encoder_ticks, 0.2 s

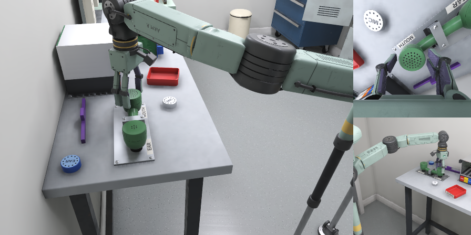R joints 13 104 93 53 77 96 165, 730 -430 71, 0 0 -100, 78 62 0, 74. Torso joints 618. Base. Camera 925 256 514, -36 -72 -60, -90 44 0
2201,3231,3107,2652,2924,3140,3924,74,618,0,0,2048

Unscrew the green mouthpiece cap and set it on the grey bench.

2201,3232,3107,2651,2924,3140,3924,34,618,0,0,2048
